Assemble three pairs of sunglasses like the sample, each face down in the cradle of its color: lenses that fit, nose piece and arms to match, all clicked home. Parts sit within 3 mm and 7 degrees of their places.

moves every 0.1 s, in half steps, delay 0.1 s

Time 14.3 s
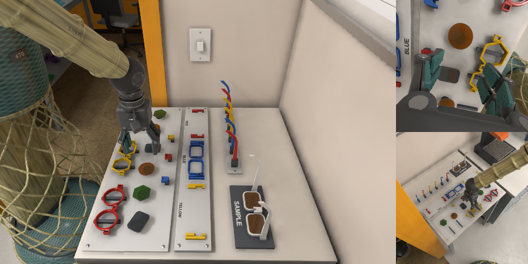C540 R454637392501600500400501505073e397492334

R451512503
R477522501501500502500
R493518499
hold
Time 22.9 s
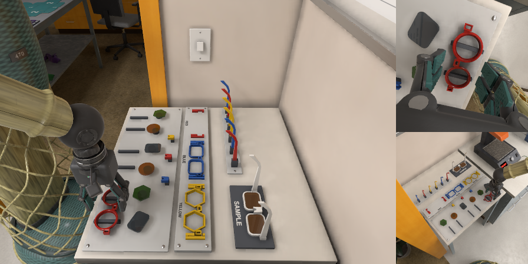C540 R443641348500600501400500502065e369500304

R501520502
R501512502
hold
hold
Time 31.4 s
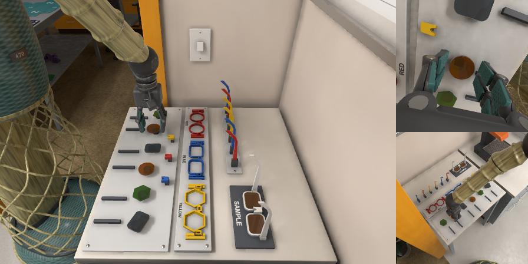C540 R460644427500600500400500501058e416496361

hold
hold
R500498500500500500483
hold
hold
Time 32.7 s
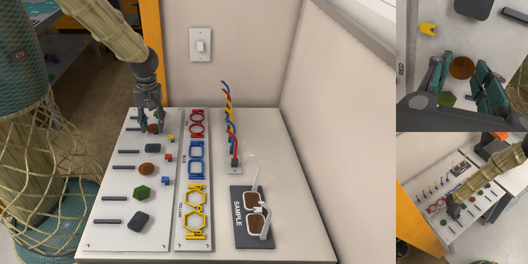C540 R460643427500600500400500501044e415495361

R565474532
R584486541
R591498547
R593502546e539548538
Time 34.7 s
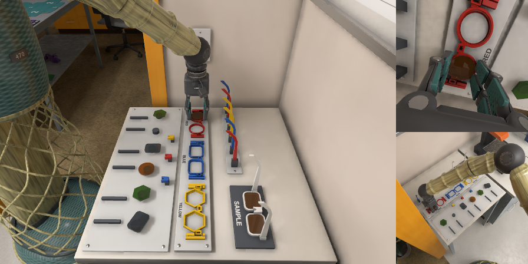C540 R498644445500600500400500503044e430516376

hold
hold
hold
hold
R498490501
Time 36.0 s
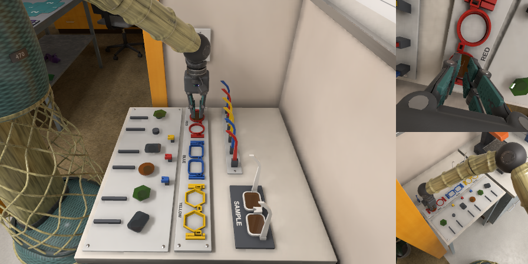C540 R498642445500600500400500503016e429514376

hold
R501510502
R501522502
R500536500e512526502
R500544500
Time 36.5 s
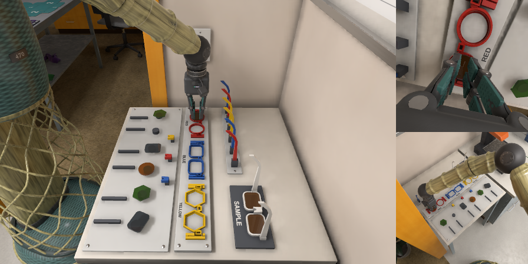C540 R498644445500600500400500503016e430516376

R500546500
R500544500
R500526500
R499510498
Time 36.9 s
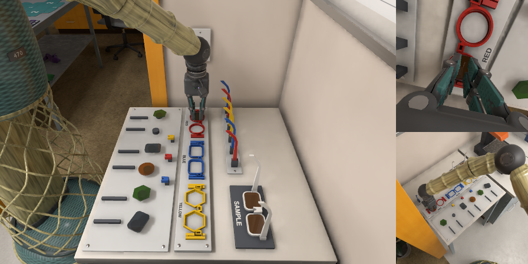C540 R498644445500600500400500503016e430517376

R499506498
hold
R500506500
hold
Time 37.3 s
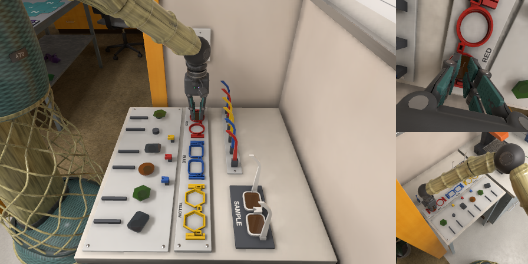C540 R498644445500600500400500503016e430516376

R498502501
R494486500
R483468501500500500514
R452460505500504500500e478456488
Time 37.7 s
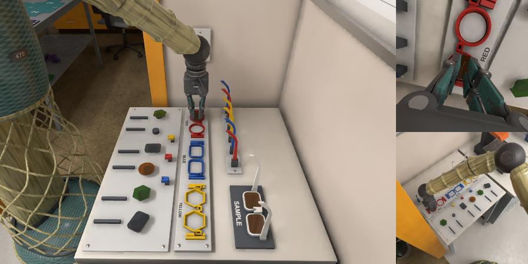C540 R497642445500600500400500503016e430515376

R419466507500506500530e471442488
R400478509500508500500e468436496
R394488511501510502513e469438504
R401496511501508502500e473450509
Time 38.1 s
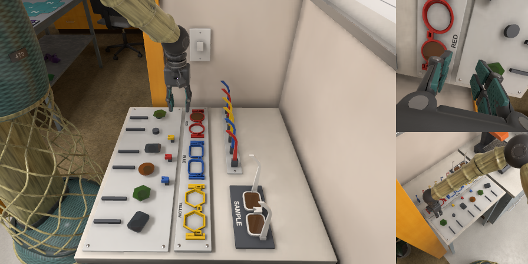C540 R479636447501600500400501508049e424503374

R416498506499508503503e479458511
R445510503e492482512
R473522502e504502509
R490520502e506508504
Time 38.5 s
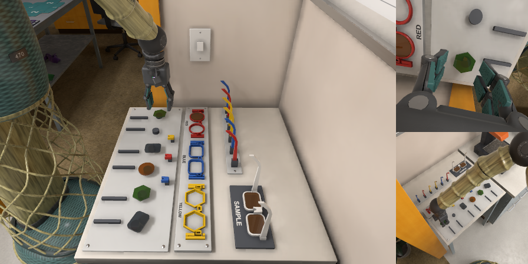C540 R464637448500600500401500512060e419493377

R499506503500500500500e503504501
hold
hold
R500512500500500500496
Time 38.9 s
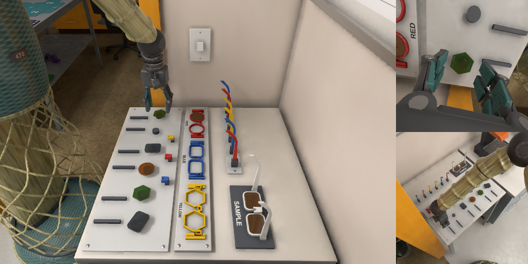C540 R463639448500600500401500512060e420494378

R500526500
R500528500
R500520500
R498512501
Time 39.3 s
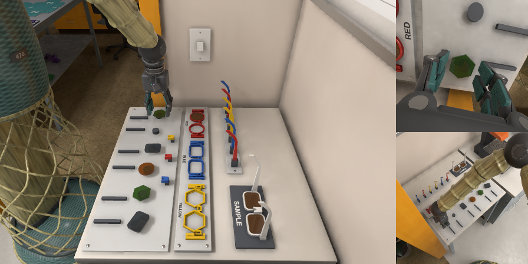C540 R463643448500600500401500512056e421497379

hold
hold
hold
R500498500500500500483
hold
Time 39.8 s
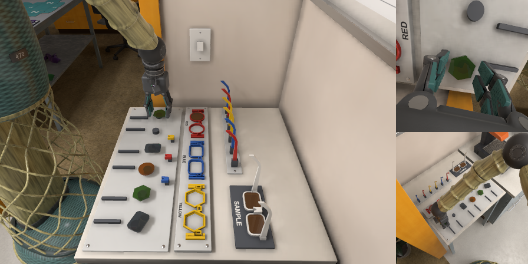C540 R463644448500600500401500512056e422497380

hold
hold
hold
R501500502500500500495
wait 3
R500484496
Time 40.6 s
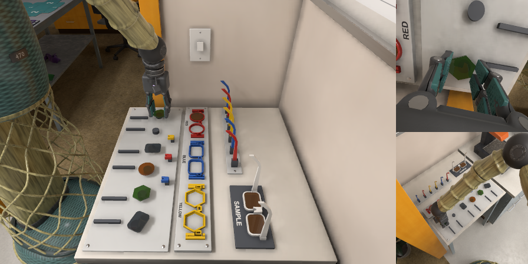C540 R463644448500600500401500512043e422497380

R505466485
R515464457
R525472429500498500500e480498430
R533486411500496500500e482510419
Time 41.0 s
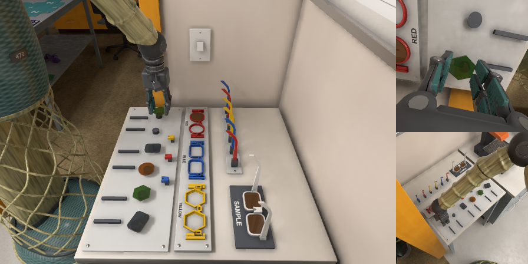C540 R465639444500600500401500512043e419494375

R535496406500496500500
R535500406
R535500406500496500500
R534500404e480522430
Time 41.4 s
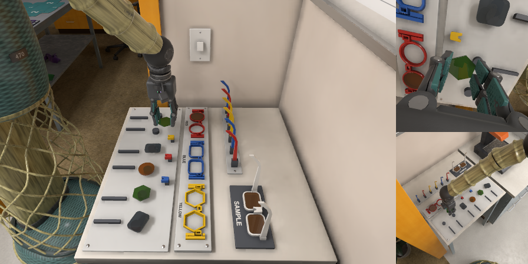C540 R472637424500600500400500510043e415497358

R533500402498496501500e480522435
R536500403e478520442
R535502406499498498500e477520444
R535500406499496498500e478522446
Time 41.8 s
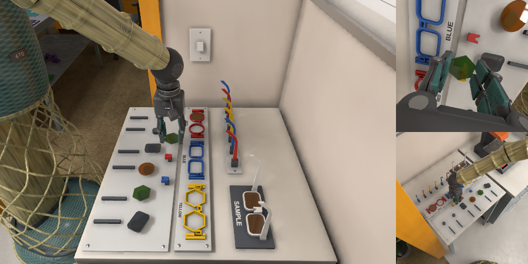C540 R479637403499600500400499507043e410502343

R534498404e479524448
R534500404500498500500
R534502404500496500500
R537500405497496499500
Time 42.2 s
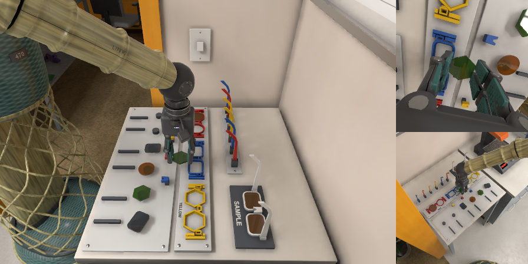C540 R487637382500600501400500505043e405508331

R536500408497496499500e486526465
R530502416e486528467
R525506429499498498500e489526472
R516512455
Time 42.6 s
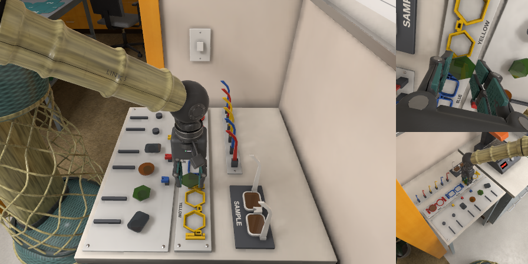C540 R494638362499600500400499502043e402514323

R508520482
R503514497
hold
hold
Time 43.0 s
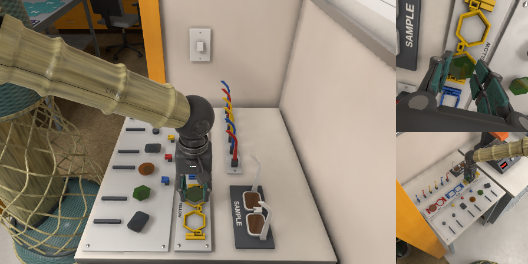C540 R497641355500600500400500501043e402517321

R498500501
hold
R501500502
hold
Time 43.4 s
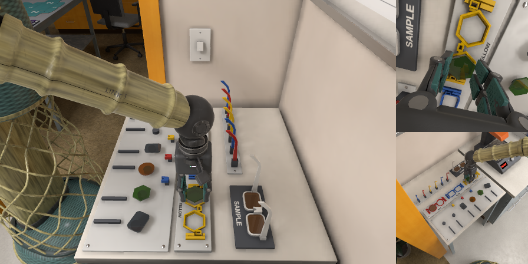C540 R496641355500600500400500501043e402517321

R502498504
hold
R501500502
hold
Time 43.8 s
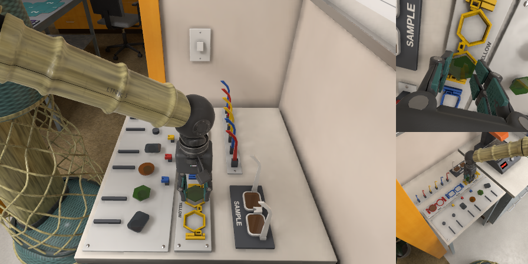C540 R497641356500600500400500501043e402517321

hold
R498508501
R499516503500498500500
R499518503
R498514501
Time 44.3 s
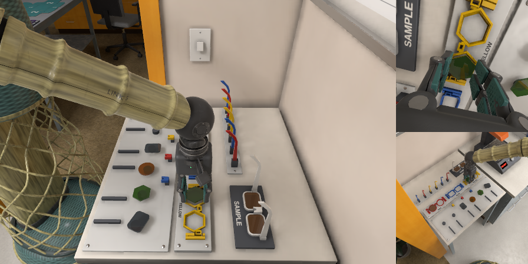C540 R497643356500600500400500501043e403518322

R498508501
hold
hold
R501500502500500500510
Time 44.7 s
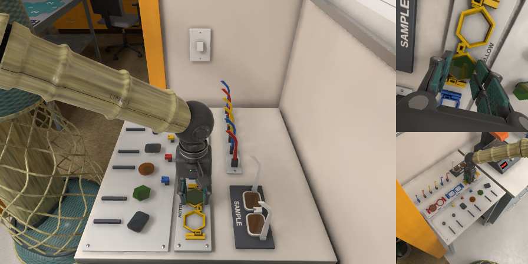C540 R497644356500600500400500501043e403519322

hold
hold
hold
R500494500
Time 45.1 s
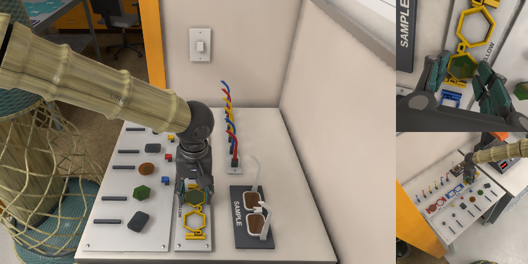C540 R497645356500600500400500501054e404519322

R500486500
R500484500500500500481
R498490501
hold
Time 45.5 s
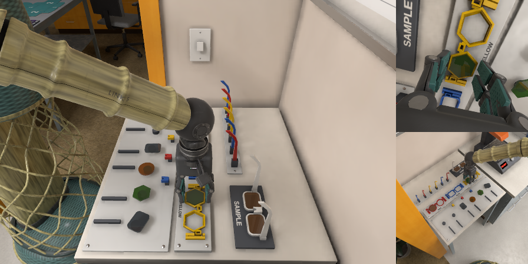C540 R497642356500600500400500501049e403518322

hold
R501498502500500500481
R501498502
hold
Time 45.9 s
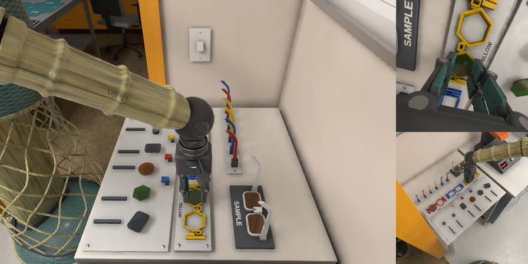C540 R497642356500600500400500501023e403518322

hold
hold
R500510500
R500522500
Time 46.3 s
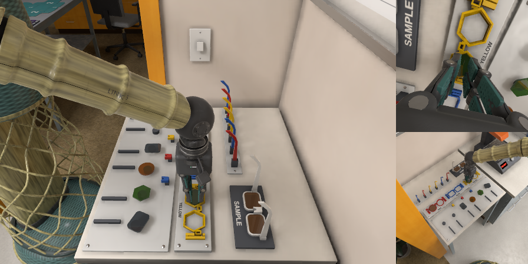C540 R497642356500600500400500501016e403518322

R501536502
R501544502e513528501
R498546501
R498544501501500502500
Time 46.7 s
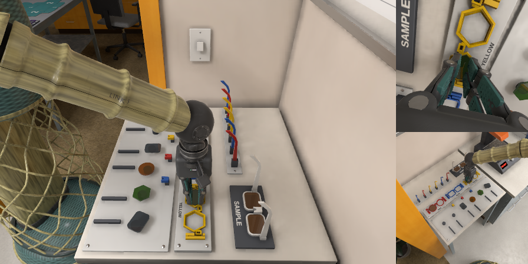C540 R497644356501600500400501501015e404520322

R498526501
R498510501
R498506501
hold
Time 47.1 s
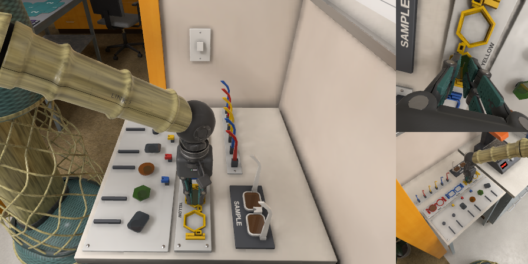C540 R497644356500600500400500501015e404519322

R499504503
hold
R499502503
R493484503
R482466503500500500515
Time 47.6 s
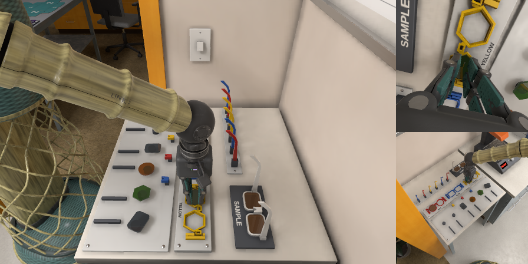C540 R496644356500600500400500501016e404519322

R450460503e460462477
R417466508500500500530e444454469
R397478508e437450468
R393488509500502500512e440456470
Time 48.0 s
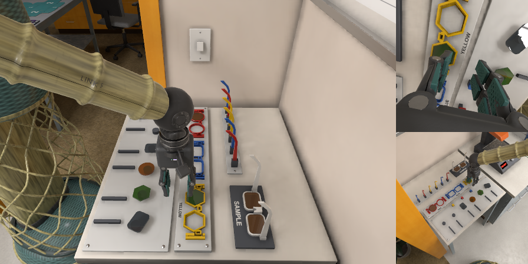C540 R483637357500600500400500501046e396511318

R401494511
R413498510501500502503
R442510506
R470522501
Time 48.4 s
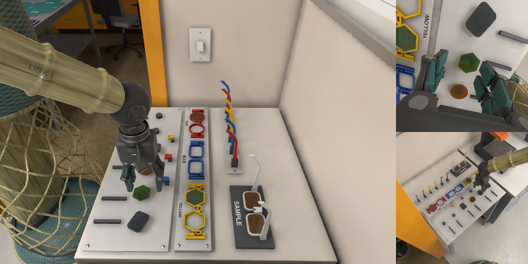C540 R463636359501600500400501501060e384502313

R492518501
hold
hold
R498500501
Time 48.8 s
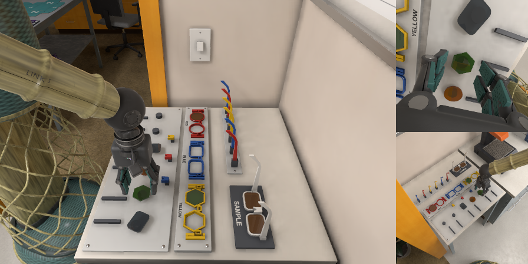C540 R461639359500600500400500501060e384502313

hold
hold
hold
R500500500
hold
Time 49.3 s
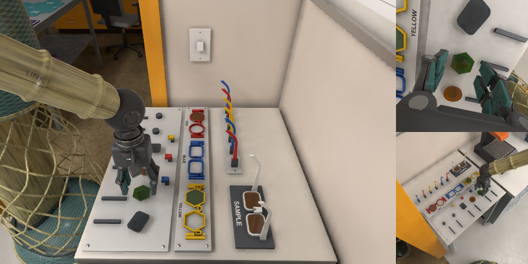C540 R461639359500600500400500501060e384502313

hold
R500512500500500500496
R498524501
R498526501
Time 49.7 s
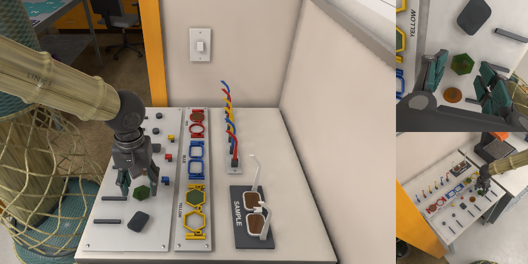C540 R461641359500600500400500501060e384503313

R500520500e507516497
R501510502
hold
hold
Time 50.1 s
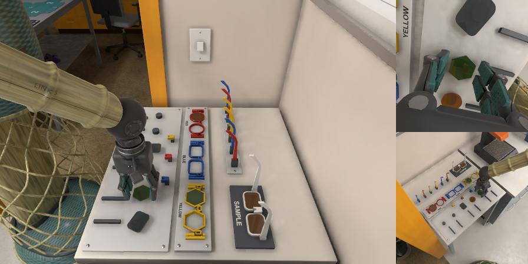C540 R461644359500600500400500501056e386505313

R500500500
hold
hold
hold
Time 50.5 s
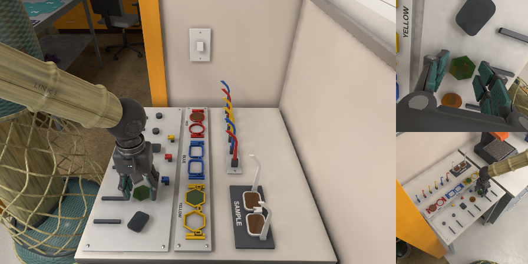C540 R461644358500600500400500501056e386505313

hold
hold
hold
R499498503
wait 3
R500500500500500500483
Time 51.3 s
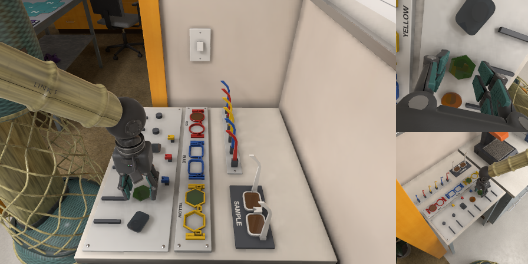C540 R461644359500600500400500501056e386505313

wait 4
R500500500500500500495
hold
hold
R504482498
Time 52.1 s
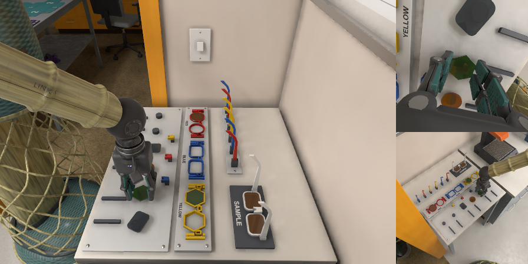C540 R461644359500600500400500501043e386505313

R513466495
R535462481
R560472467
R578486457e518528497
